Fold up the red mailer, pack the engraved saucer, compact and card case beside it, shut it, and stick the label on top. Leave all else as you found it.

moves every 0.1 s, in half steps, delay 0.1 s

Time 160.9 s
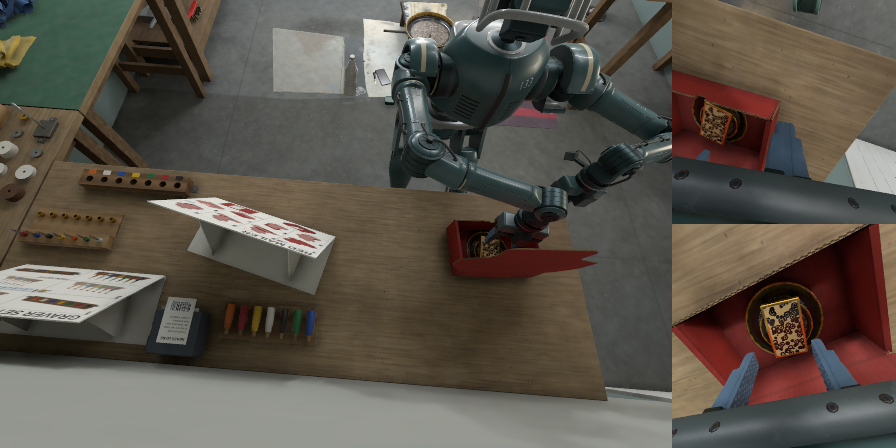C568 R622700316500600491597498477059e555644352 L662697341486598487599514497000e735663379

R431480489493492473500e388502522
R423490489492492469482 L495500495500500498500
R419492490492492469500 L468502471500500492500
R417494490492490469481 L441508447500500484500
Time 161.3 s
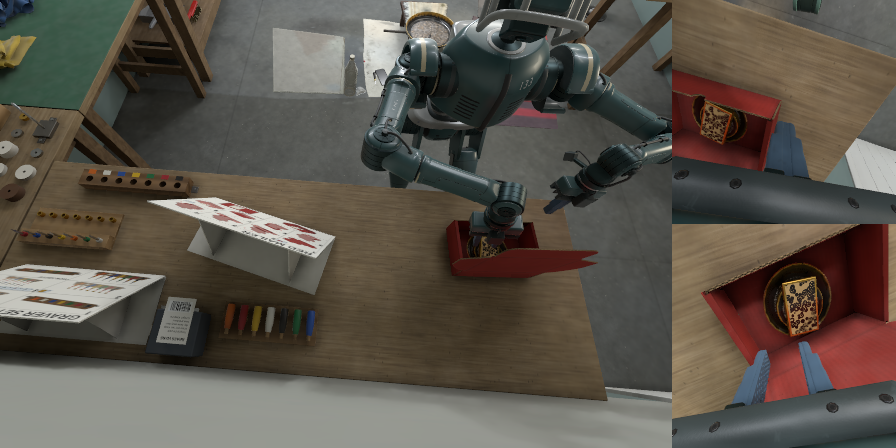C568 R606695314522596486595475483031e531644356 L661697339487598487599512497000e734663378

R417496488492490469500 L438524443499500482500
R418494488492492469485 L452540457498500484500
R424492484490492469500 L473564476
R430494476493492471493 L492582492
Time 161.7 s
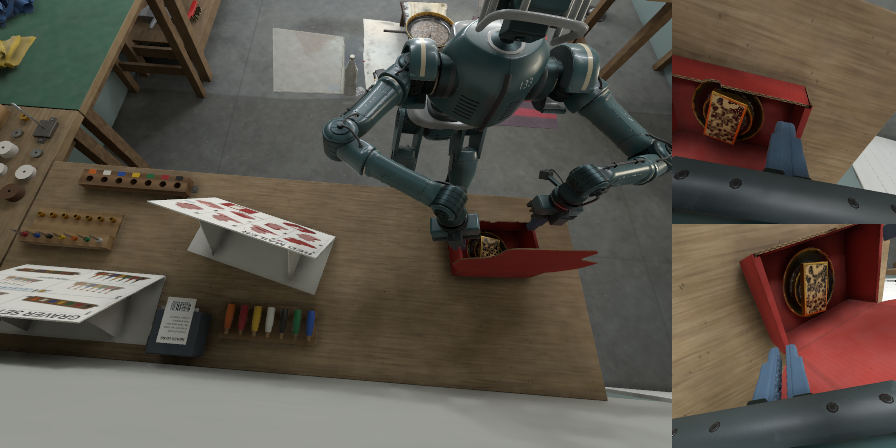C568 R587694312546587482588452492003e508653369 L649703329499599486600500497000e718665363

R448496458495494472500 L500590498
R468498440496496476500 L500582500
R487500423498498478500 L502560501
R506500418499500480500e542514461 L502538500e503510505
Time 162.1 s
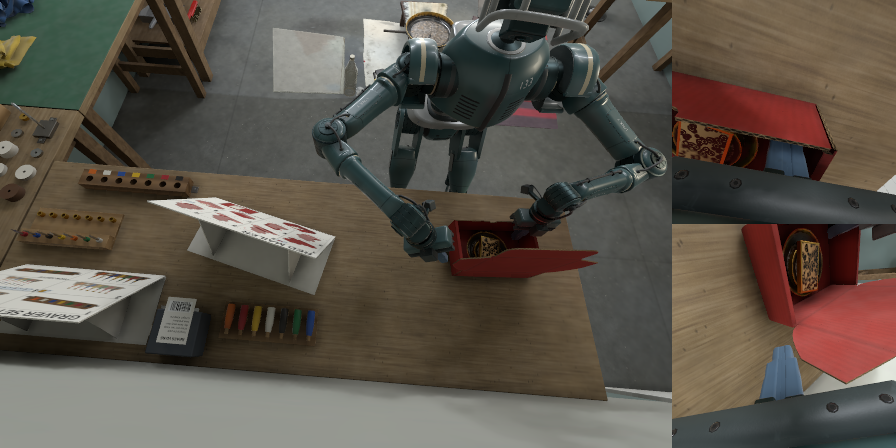C568 R577693301563575481576435498000e502660375 L648722328500599486600500497000e718673364

R532494447499500488500 L500528500
R549488481499502496500 L500526500
R538494519496506499500 L500528500
R518502547492508500500
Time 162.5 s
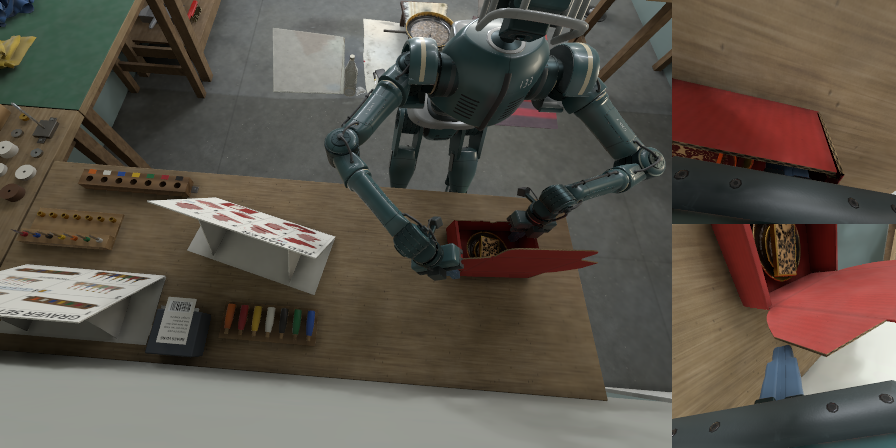C568 R585691292569569480571429498000e510661368 L649725328499599485600500497000e718674365

R509506560490510502500
R513504561489512507500
R525502549487514514500
R538500538485514520500
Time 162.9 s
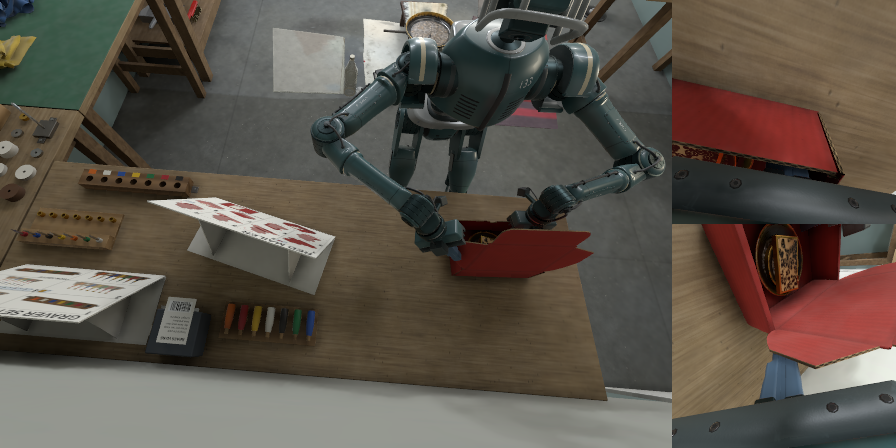C568 R587692305564570467573432497000e501660376 L649725328499599485600500497000e718674364

R550498526486510524500
R555494513488508526500
R556494500491506529500
R557496490493504531500
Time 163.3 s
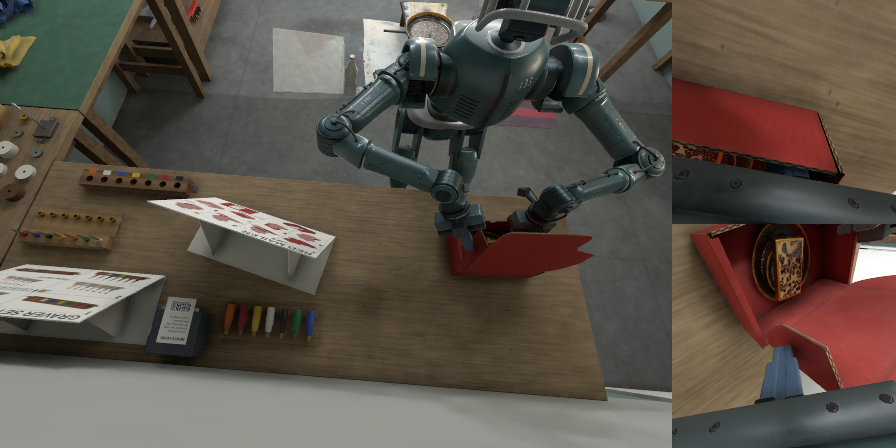C568 R597691310546576454585447498000e504654372 L649725328500599486600500497000e718675364

R554498478497502530500
R547502467499500529500
R538504462501500527500
R529504462501500520500
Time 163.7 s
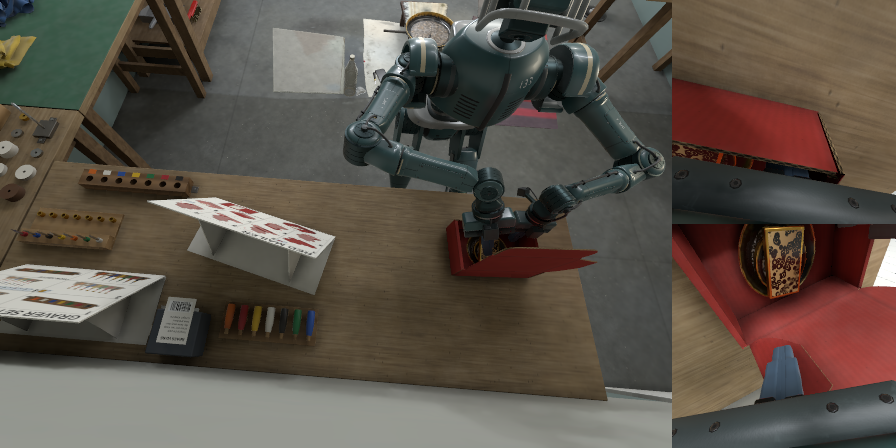C568 R607691305528583452594467497000e521647361 L649725328499599485600500497000e718675364

R518504473501500512500
hold
hold
hold
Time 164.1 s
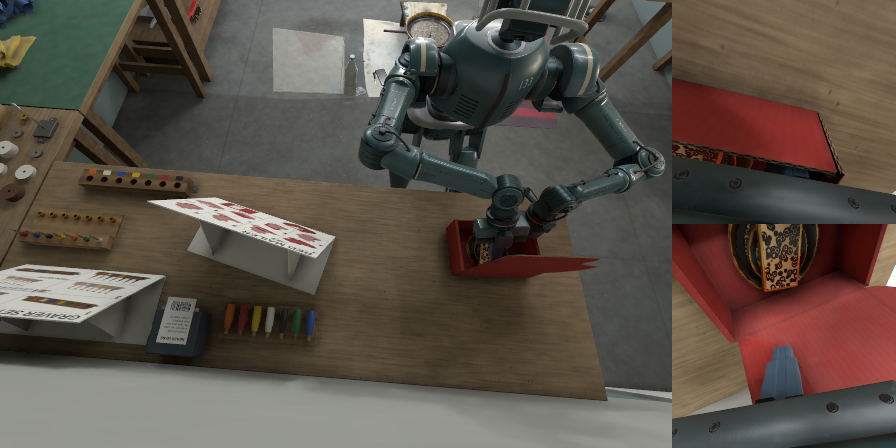C568 R610691301521585452597474497000e530645357 L649725328499599485600500497000e718675364

hold
hold
R500504494
R500506492
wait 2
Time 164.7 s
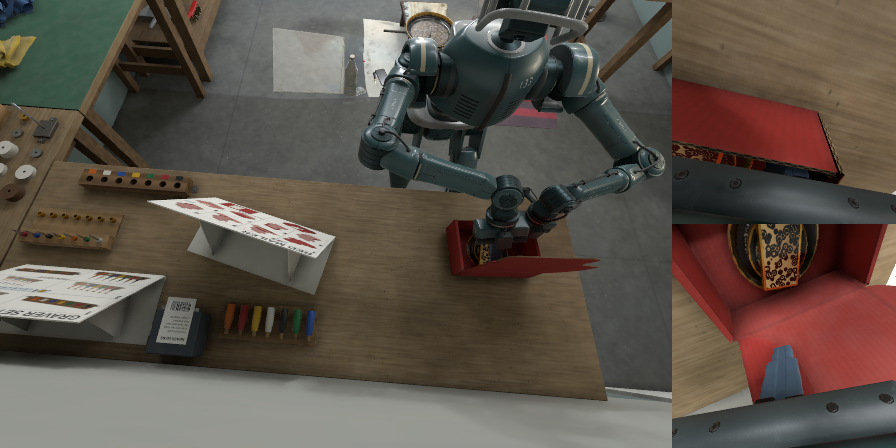C568 R610691301521585452597474497000e530645357 L649725328499599485600500497000e718675364

hold
R501506537512498505500 L500486500
R499512577524496513500e504482501 L500444500
R493512584527496518500e508480500 L500408500
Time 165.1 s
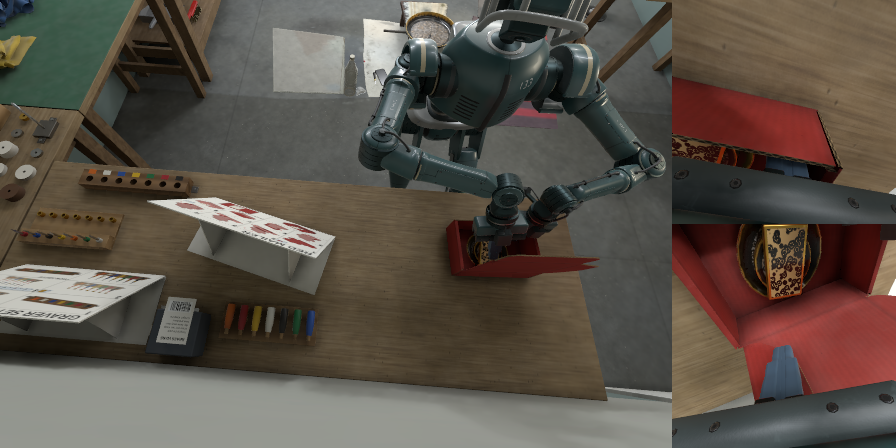C568 R610692306519589458597477496000e530644357 L649722328500599486600500497000e718674364

R487516578528496520500e508482500 L504404499
R480526569528496520500e508494498 L510424491500500506500
R476532560526496520500e507504496 L521442484500500515500
R480542544520498515500e505508497 L535460475500500525500
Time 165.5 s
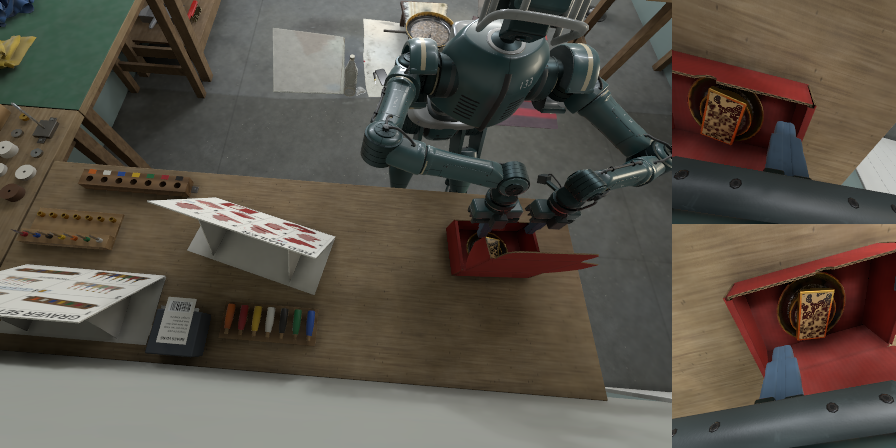C568 R607696322507597477600492496000e531641357 L650703327496599486600504497000e719666363

R487552528515500511500e507518494 L543476466500500531500
R493568514510500506500 L548484463500500533500
R499582502 L548486463500500533500
R500584500 L548488463498500533500
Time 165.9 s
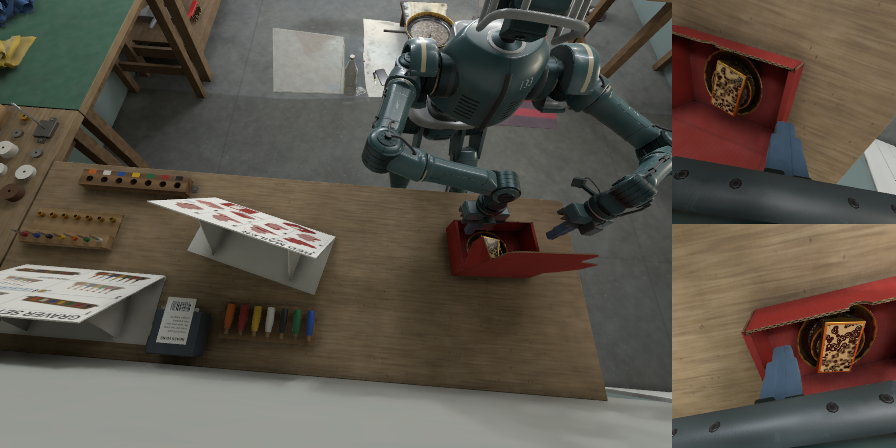C568 R604710328500599486600500496000e532645356 L660697320473595486596527497000e729666372

R500578500 L550488462498498533500
R500558500 L547486457501498535500
R500536500 L541488448500500533500
R500526500 L530492439499500529500
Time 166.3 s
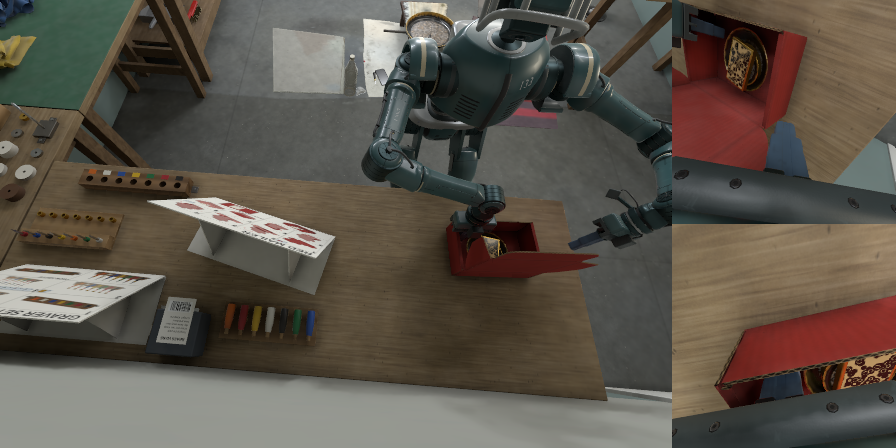C568 R604724328500599486600500496000e533654355 L670694311449584485586552497000e735668380

R500530500 L516496434501500527500
R500532500 L501502421502500522500
L487504417501500520500
L465498443499498513500
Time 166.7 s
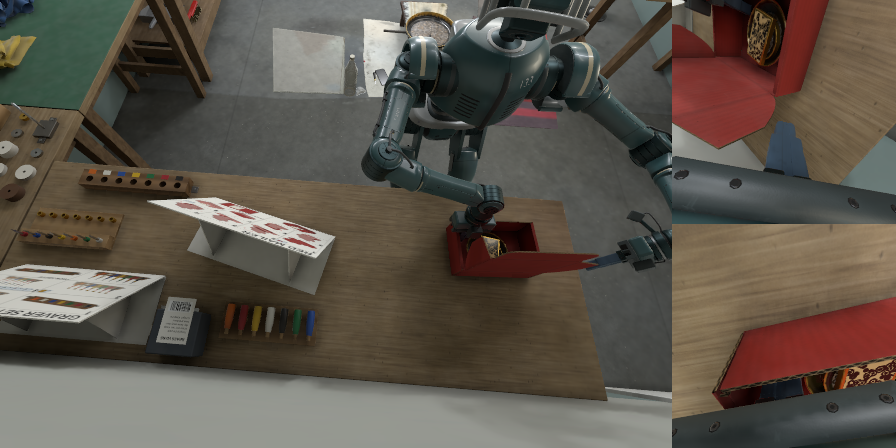C568 R604725328500599485600499496000e533655355 L673693295433573486574567497000e730671375

L451490479499498504500e483494482
L464492520496496501500
L487502547492492500500
L495506561489488499500
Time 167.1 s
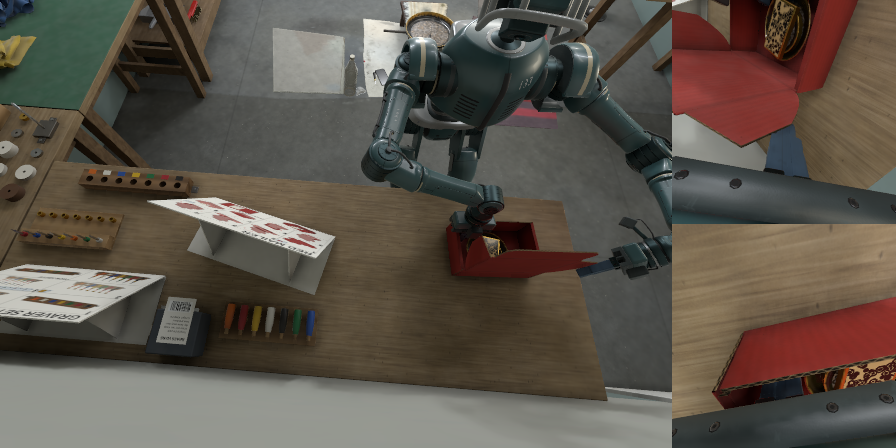C568 R604725328500599486600499496000e533655355 L666691294430569482571570497000e726671371

L489504561486488495500
L476502552485488489500
L465498540485486483500
R500532500500500500500 L457496525486488477500
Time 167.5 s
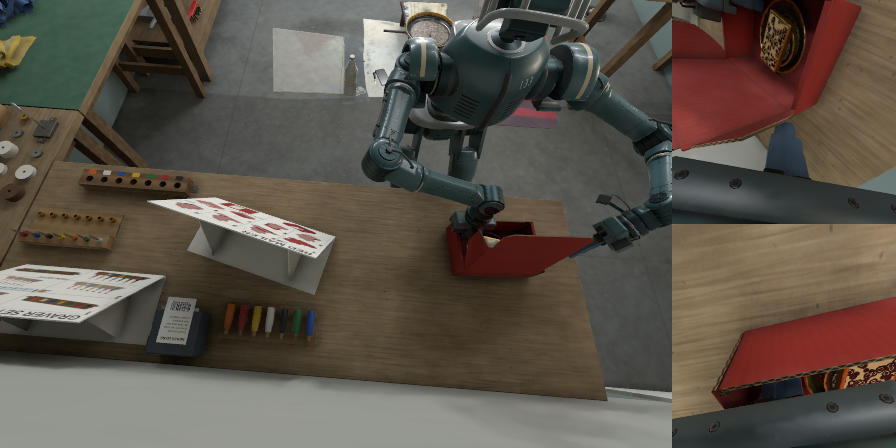C568 R604725328500599486600500497000e533655355 L662692307438571467576565497000e737671384

L452494514487492474500
L447494501489494472500
L444496491491496471500
L448498480495498470500
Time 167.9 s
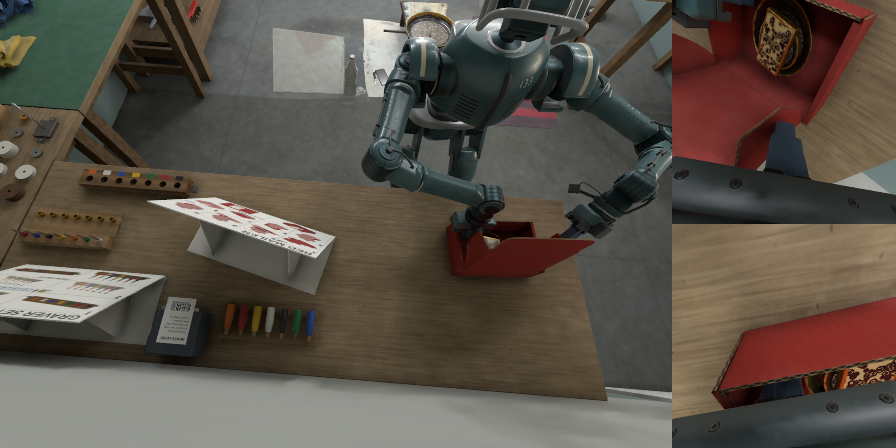C568 R604725328500599485600500497000e533655355 L652691309456578456588548497000e734669379

L451500471499500471500
L459504461500500475500
L469506460499500480500
L483504473501500487500
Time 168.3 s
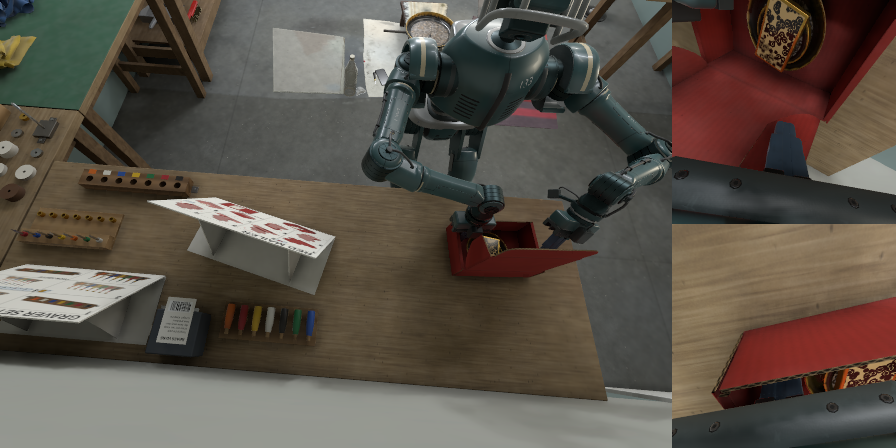C568 R604725328500599485600500497000e533655355 L642691304473584454596529497000e721667365

L495502487501500496500
L500502494
hold
hold
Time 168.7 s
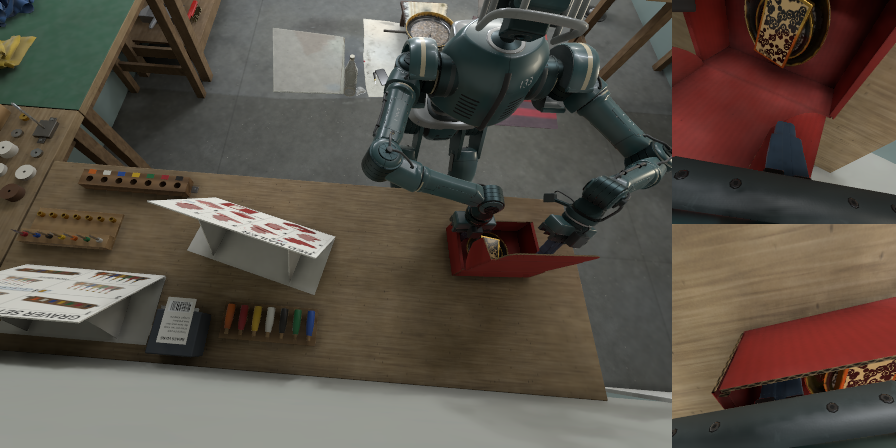C568 R604725328500599485600500497000e533655355 L641691302476585454597526497000e717666362

hold
L500504494
L500506492
L500506492
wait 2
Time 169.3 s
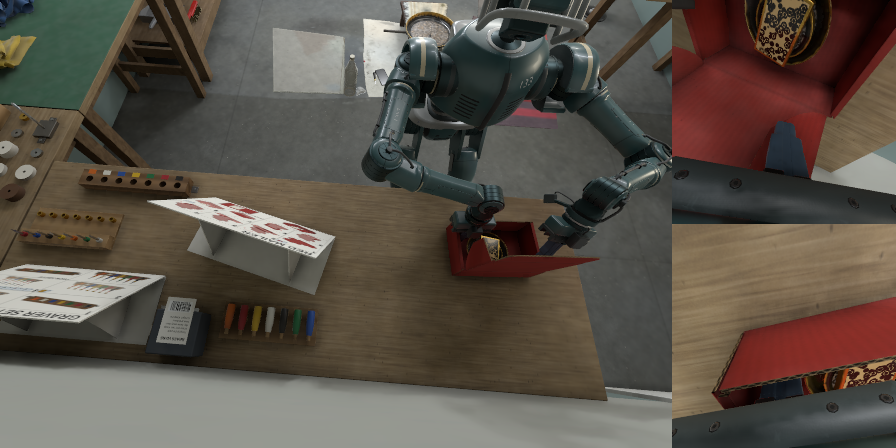C568 R604725328500599485600500497000e533655355 L641691301476585454597526497000e717666362

R500488498 L504508540513502493500e504486501
R500446498 L506508579525504483500
R500408498 L495486569529504482500
R496404501e492444508 L483466539531504484500
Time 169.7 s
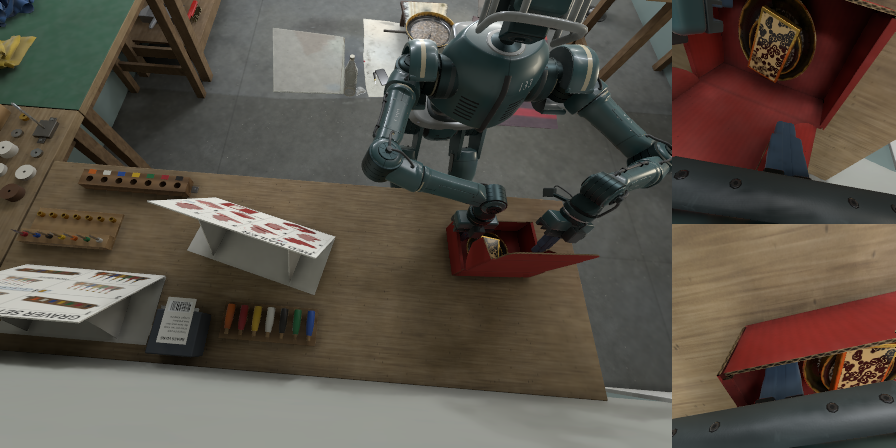C568 R604720327500599486600500497000e533652355 L642692309480590462598520497000e717664362

R488416493502500493500 L476454512535504483500
R478428487507498486500e482486509 L472446497535504483500e424440461
R462442481509498479500e444496524 L470444489533504483500e420424471
R452452475511498470500 L473446484531504484500e423422480
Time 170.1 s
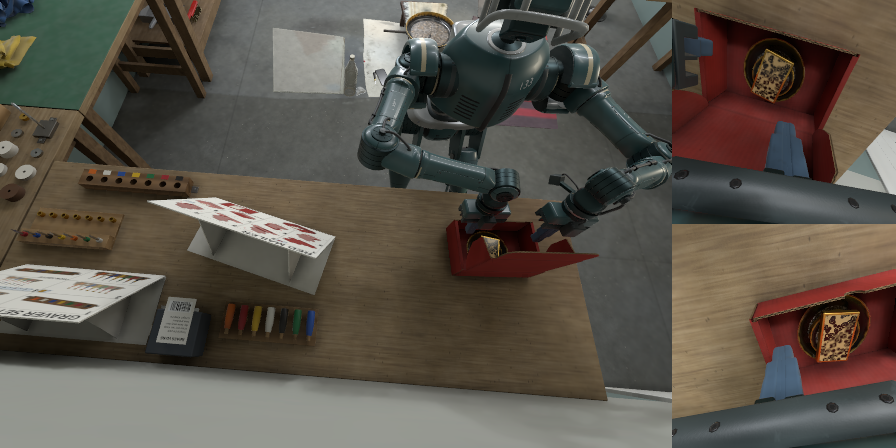C568 R602700326505599488600495497000e528644358 L637682314491599486600509498000e704654354

R455458470512498468500 L480458476524502488500e429436489
R461464467512498468500 L485472465515500492500e439450495
R471474458508498475500 L492490451e448460499
R480480445502498483500 L496500445e456476499
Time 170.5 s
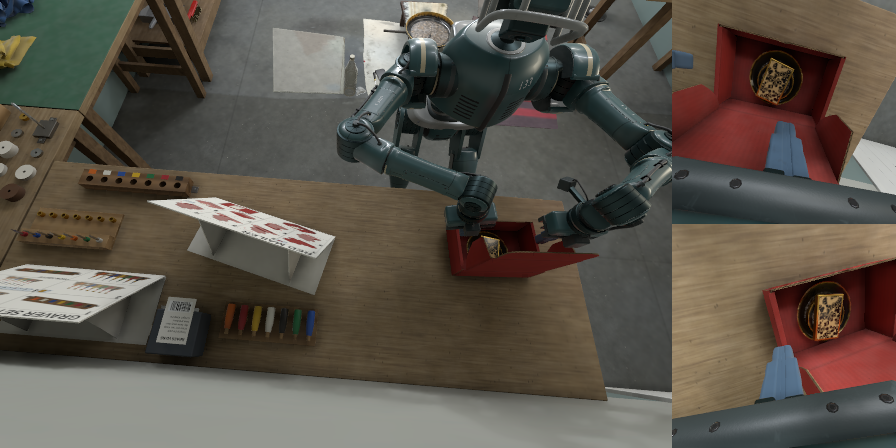C568 R592690320528596498596472497000e515647364 L632672308500600505600500497000e688639351

R491488438501500487500 L500510459
R498492435499500488500 L501518479
R500494434499500488500 L500518502
R498494435499500490500 L501516520500500500500
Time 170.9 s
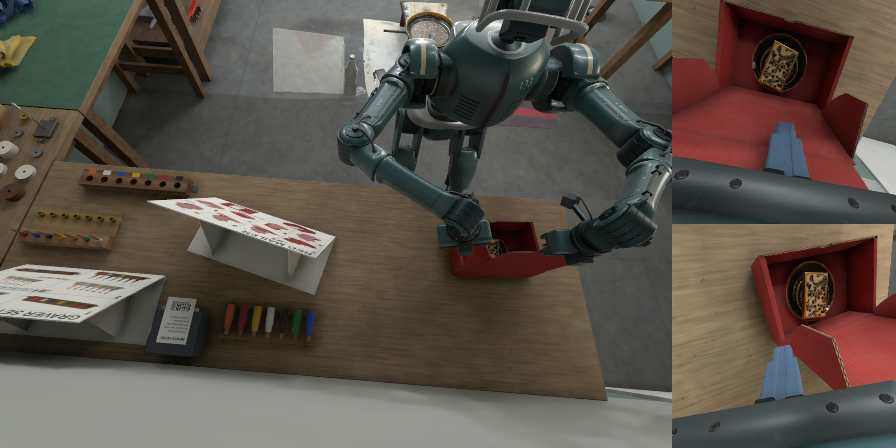C568 R589687307539592499592461497000e518649362 L632674300500600505600500497000e681637350

R500494434499500490500 L502518532
R502494435499502488500 L501522537
R511494446498502486500 L502528541
R523492459498500482500 L502530547
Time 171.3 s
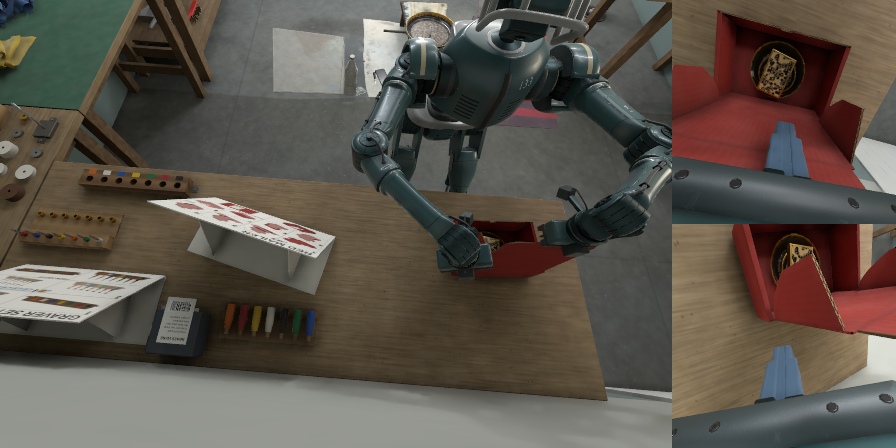C568 R589685293547588499588453497000e527650357 L632674306500600504600500497000e687637351

R537488474499500480500 L502536549
R544488485499500480500 L502544547e534518506
R529494493498500486500 L503554543e530518505
R509500496 L501564537e528528503
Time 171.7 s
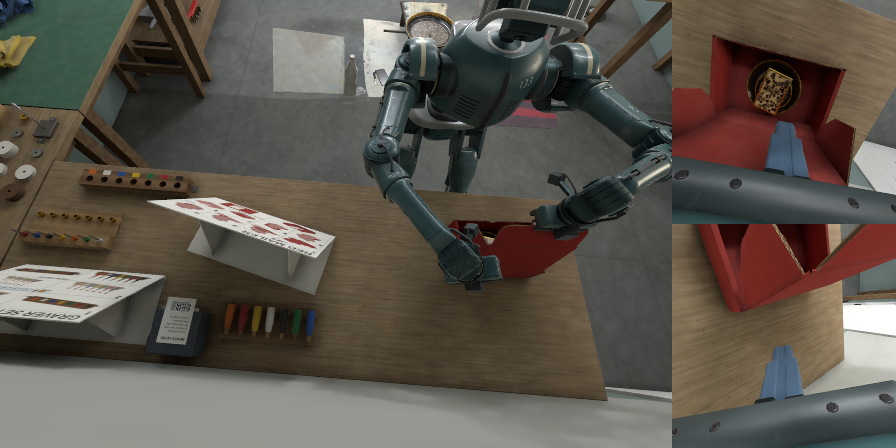C568 R596682287560580498580440498000e533652355 L632678316501600503600500497000e694639352

L502564532
L502556531
L501556518502500501500
L500558502
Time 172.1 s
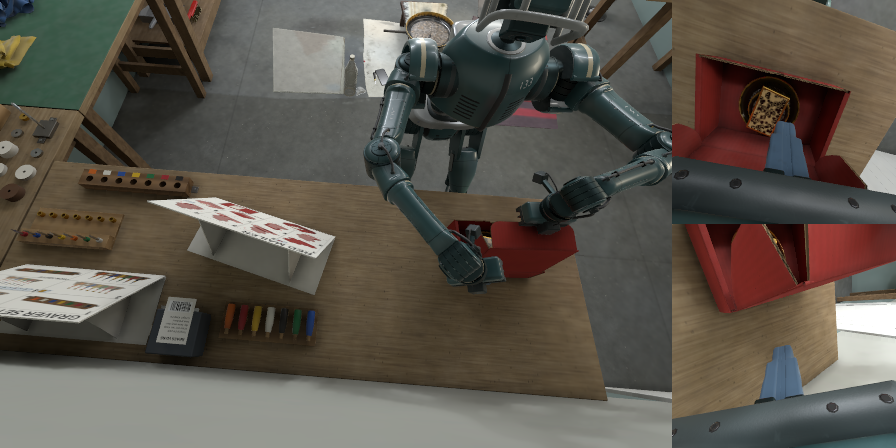C568 R597682286562579498579438498000e533653355 L632690324501600504600499497000e699644353

L501554487
R500502500 L499546482
L501530487
hold
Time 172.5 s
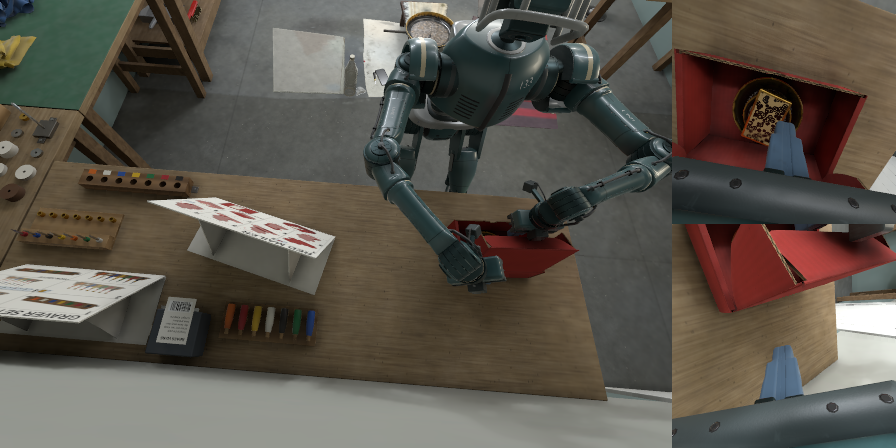C568 R597682287562579498579438498000e533653355 L632700322500600504600500497000e699649352

hold
hold
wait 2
R500500502
R501500504
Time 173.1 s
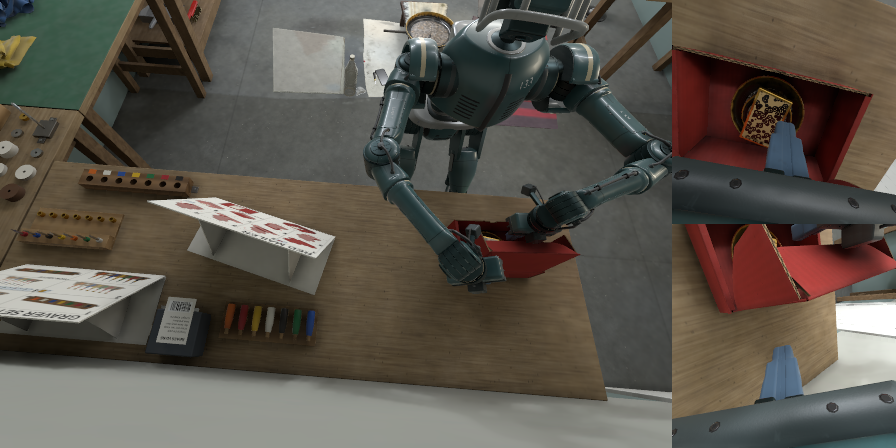C568 R597682287562579498579438498000e533653355 L632701321500600505600500497000e699650352

R500500502
hold
hold
L500462506497500505500
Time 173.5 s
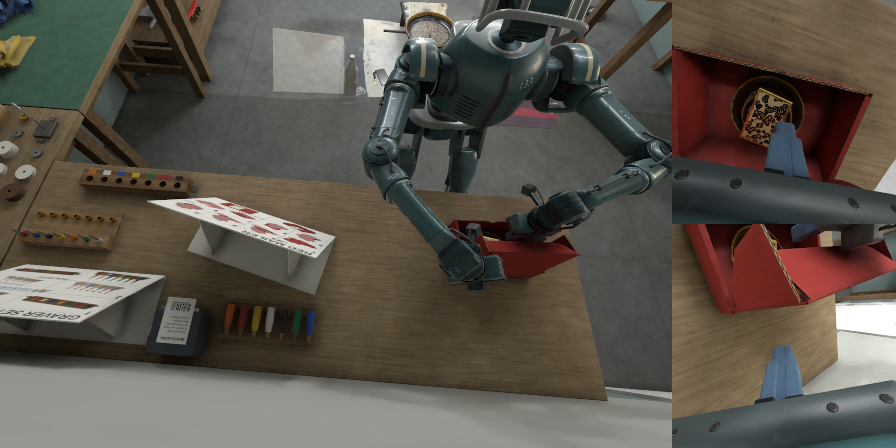C568 R597682287562579498579438498000e533653355 L632701321500600505600500497000e699650352

R506498499 L501420510492500510500
R529490501 L501402512485498514500e532456519
R552484501 L502400508479498516500e533452523
R562482501 L501400506476498519500
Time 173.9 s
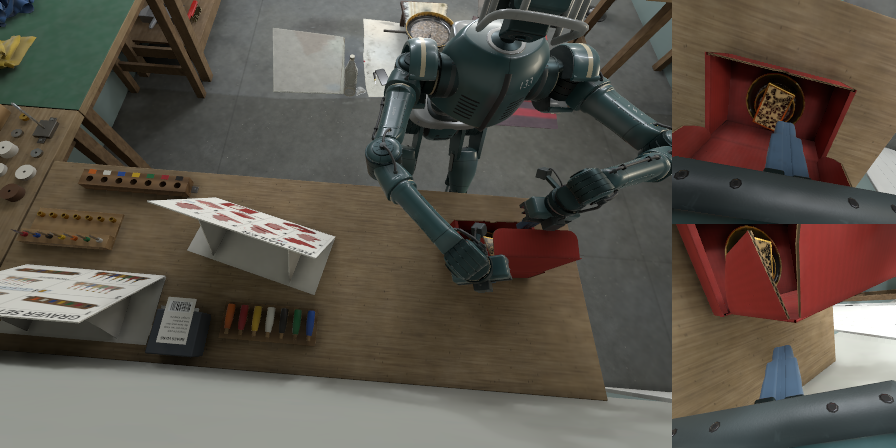C568 R602681287562579498579438498000e534652354 L632684323492600495600508497000e703644354

R564482498500502500500 L499402502476496519500
R564480498 L495410487476496519500
R562482501 L490420468476496520500
R550486508 L485446448482496519500
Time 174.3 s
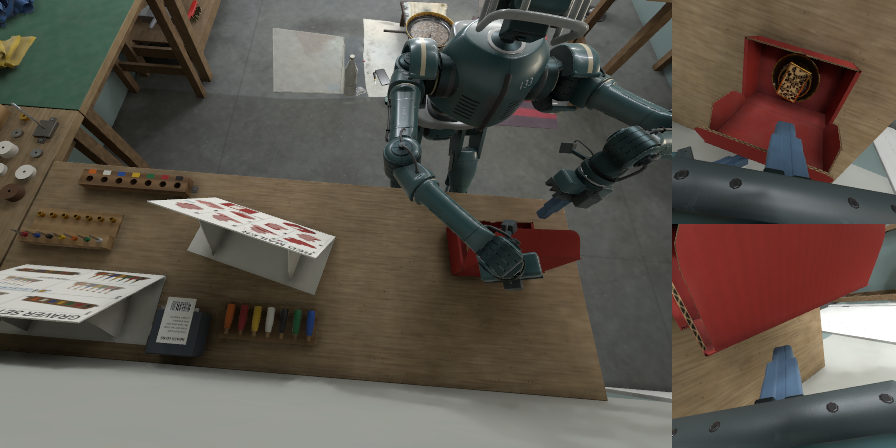C568 R616676287562579498579438497000e544649352 L631663322478595476598521497000e709636359

R533490516 L483470432487496514500
R515496527 L480496431492498508500e481504488
R507498535 L483514440495498505500e481506488
R502500532 L492526477
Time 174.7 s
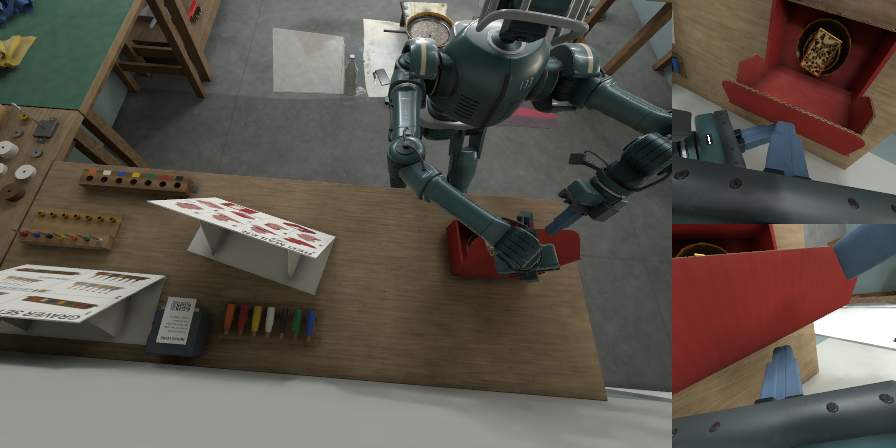C568 R622675291562579497579438497000e546648352 L628658308470590468595530497000e706636358

R503498528 L500532515498500500500
R503498528 L501534529
R503498526e481492505 L501536529
R504498516 L502536531498500500500
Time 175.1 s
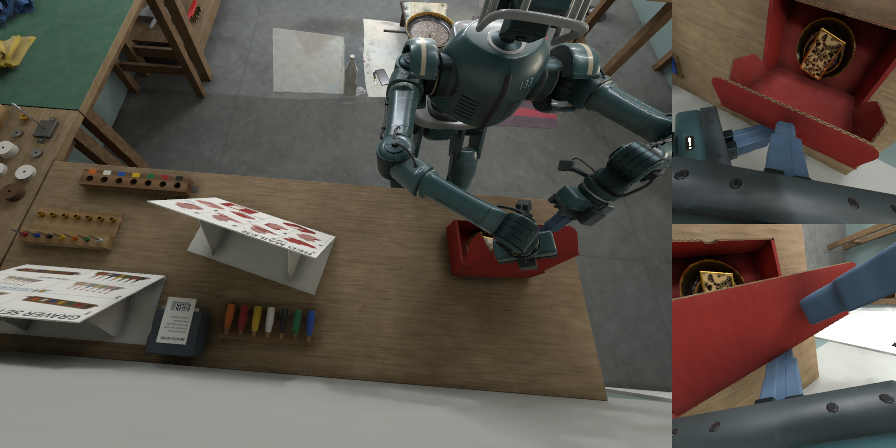C568 R623674298562579497579438497000e540649353 L627665310470589467595531497000e708639358

R506496509 L501540537496498501500
R504508507 L501544543496498501500
R502522508 L500548548496498499500
R502536508 L498548542
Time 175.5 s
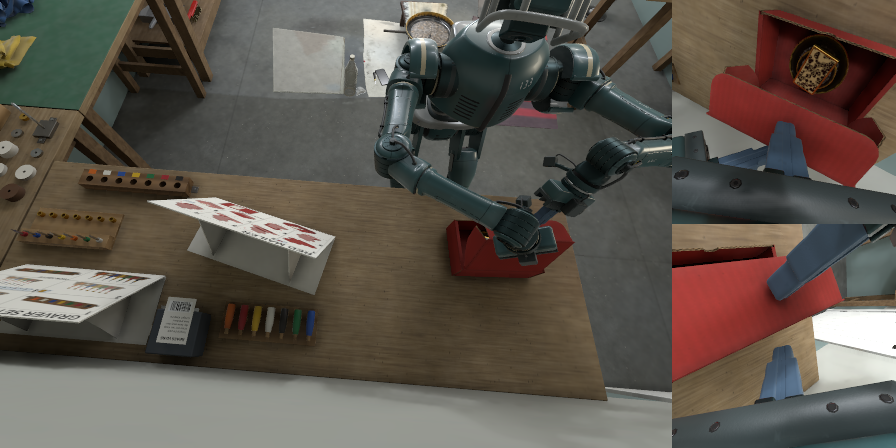C568 R624675300562579498579438497000e539648354 L627674318470588463595531497000e713643360

R502544510 L499548535498500500500e514514507
R502550514 L499546527e514512507
R501552520 L501544520
R501546520 L502542516
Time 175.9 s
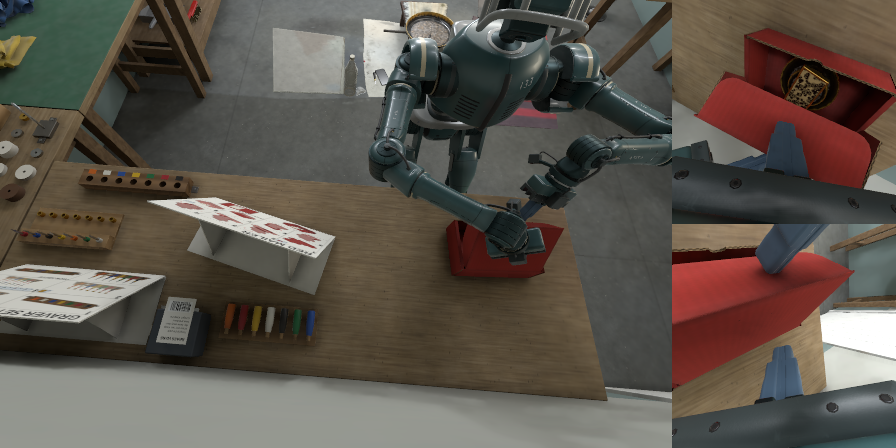C568 R624685303562579498579438497000e536653354 L628683326470587461595531497000e716646361

R501534520 L503544512504500499500
R501524520 L505542511504502499500
R501520518 L507538511504502499500
R501522518 L509536510504500499500
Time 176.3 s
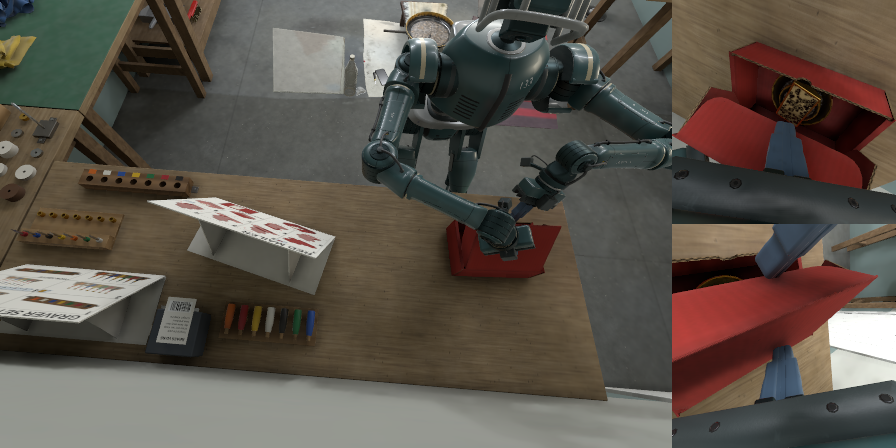C568 R625692308562578497578438497000e532657355 L628692329470588463595531496000e718650362

R500520516 L506532507504500501500
R499514511 L503518503
R499508504
hold
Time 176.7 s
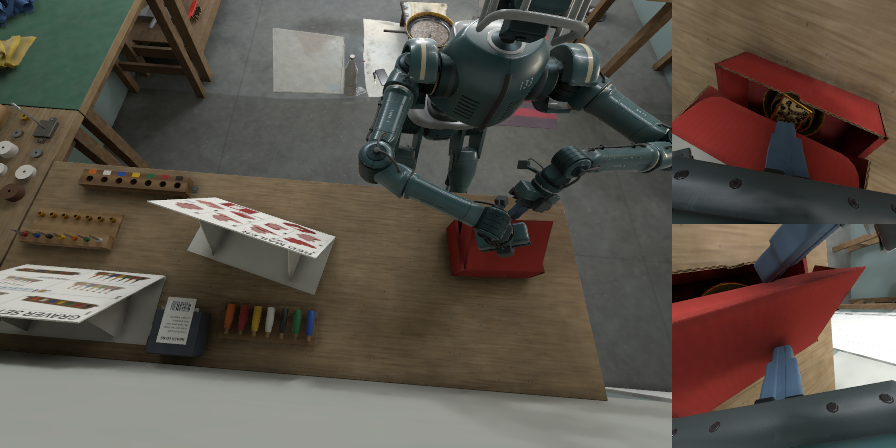C568 R625694310562578497578438497000e530658356 L629698331470589466595531497000e720653363

hold
R500510506 L500512502
R499516513 L502522508502500500500
R500518515500500502500 L503524512504502499500
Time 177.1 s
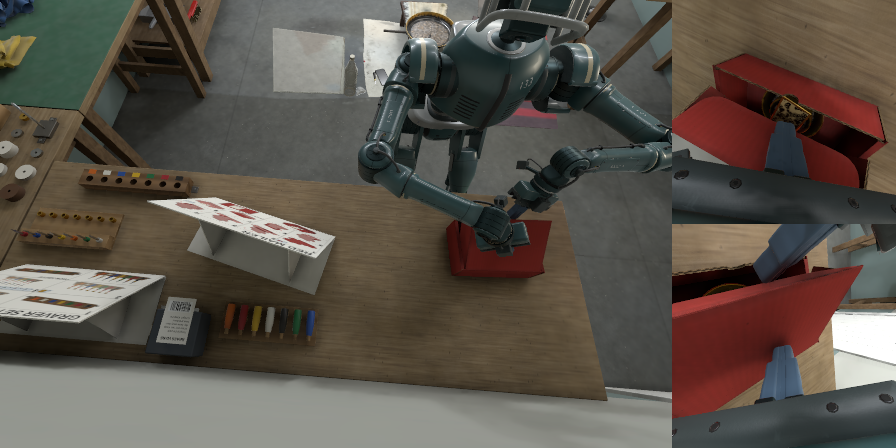C568 R625695311562578497578438497000e530658356 L629699332470589466595531497000e720654363

R500516515496502501500 L501520510504502499500
R499516513494504501500 L501516510
R499518511496504501500 L499510513504502501500
R500520508498504500500 L499508513
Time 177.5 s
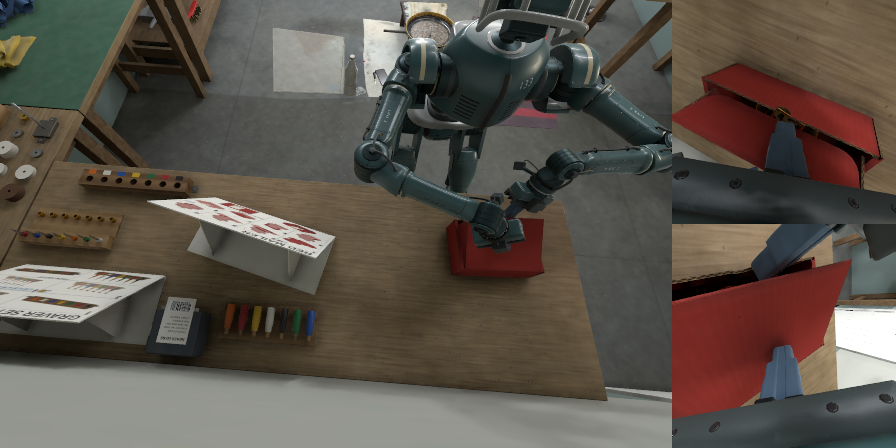C568 R625698313562578492578438498000e528659357 L630704335470590469595531497000e720656363

R500524506 L503504512502500500500
R500526506500500502500 L522490513506502499500
R500528506 L541474514512504499500
R501528510e500504500 L556462509513504501500e546478542
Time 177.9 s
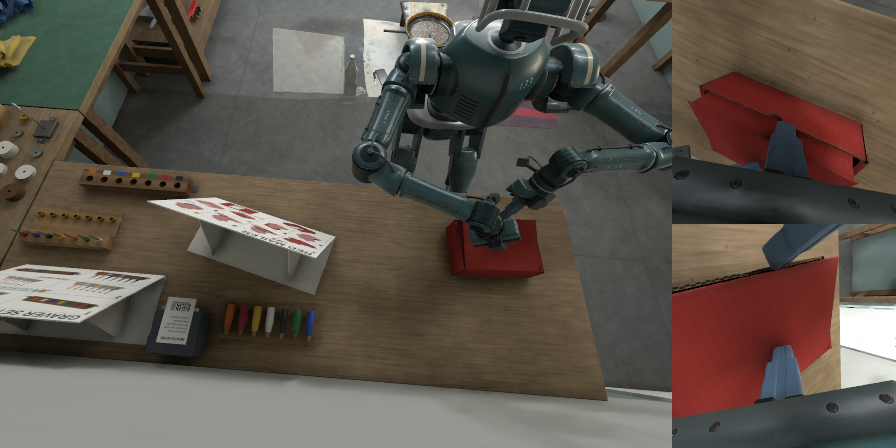C568 R625703314562578491578438497000e526661358 L633703338469591474595531497000e722656365

R501524512e495508503 L566458500513504503500
R501516510e497510503 L572460492511504503500
Re500500500 L575468485512504505500
L577478478513506511500
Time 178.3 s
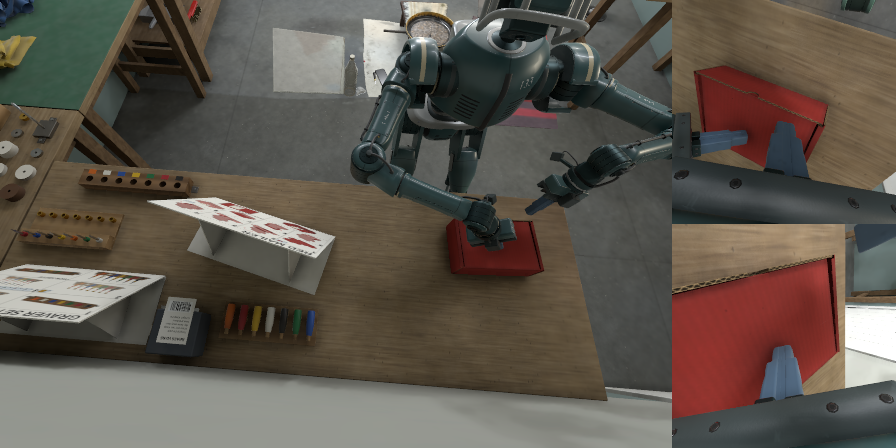C568 R625706316562578490578438497000e526662358 L648694338466593483594534497000e733653376

L573486477514506513500
L546492484
L513498495502500501500
hold
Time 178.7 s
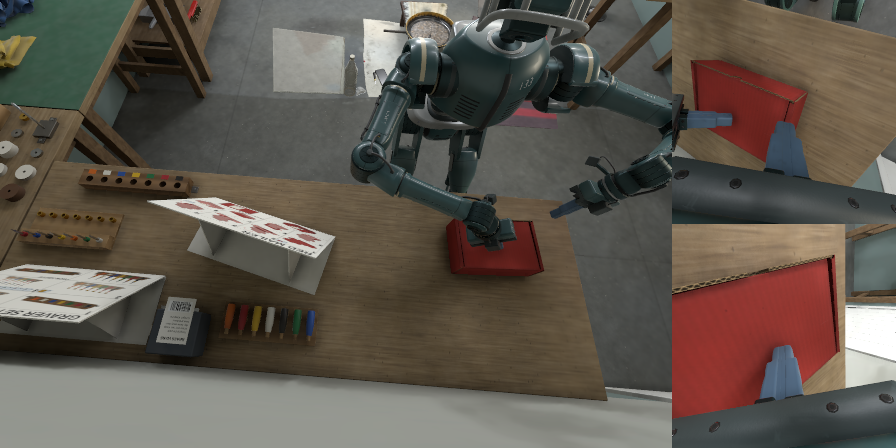C568 R625706316562578490578438497000e525662358 L660691334459591491591541497000e740654385

L500502500
R500500502
R499466502
R493430504500500500510
R473428507499506496506
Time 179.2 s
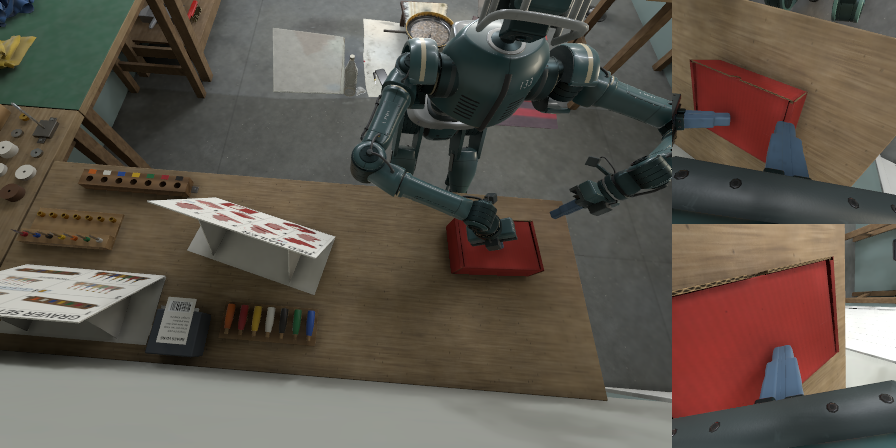C568 R625703316561578491579438497000e526660358 L660691334459591491591541497000e740654386

R452448512502512493504
R428470516503516489500
R413484522500518485508
R405492524500520485500
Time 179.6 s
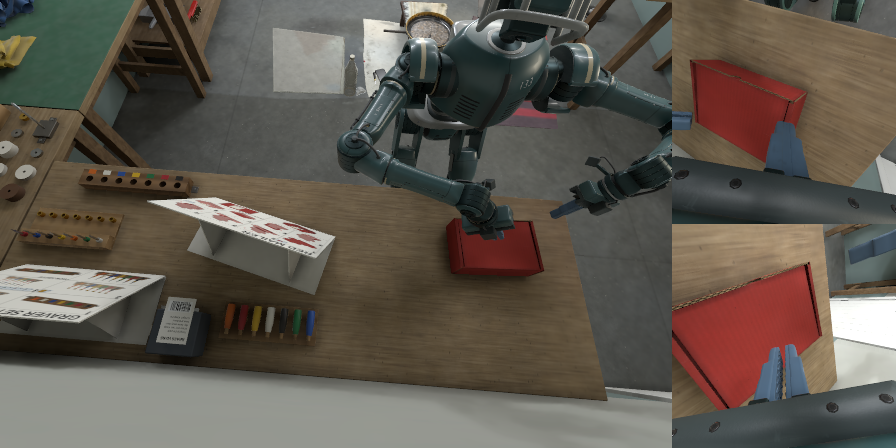C568 R614691319564575486575434490006e514656364 L660691334459591491591541497000e740654385

R406492522503522487504
R408494521503520487500
R407494524502520485504e431502596
R405494524502520485500
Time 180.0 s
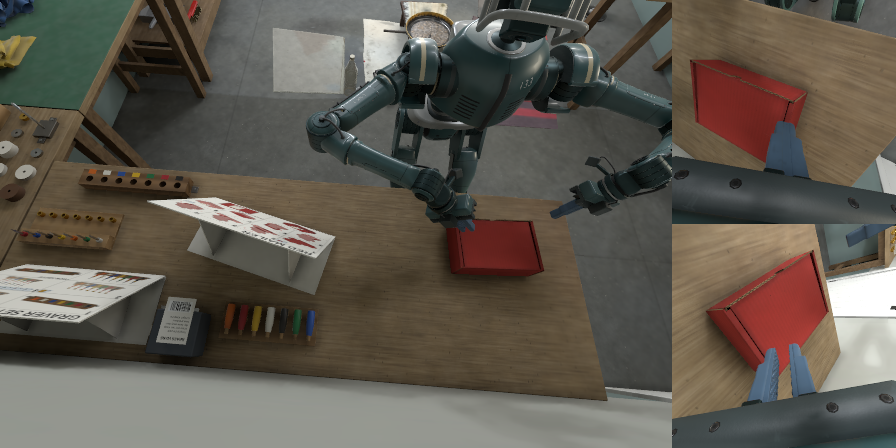C568 R593689324569568476564427478014e496659382 L660691334459591491591541497000e740654386

R406492522503520487503
R406492522503522487500
R406494522502522485504
R406494522502520485500
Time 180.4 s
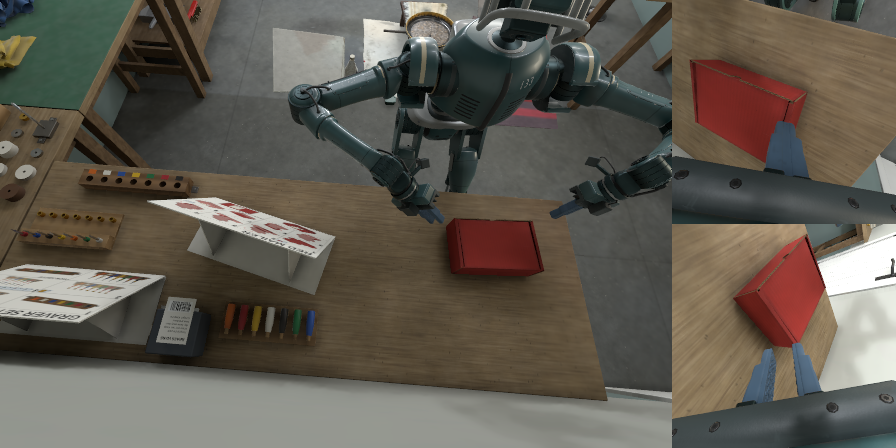C568 R572688329571561465551421467021e484659405 L660691334459591491591541497000e740654386

R405494522503520487504
R405492522503520487500
R405492522501520487504e498486589
R405494522500522485500e505492583
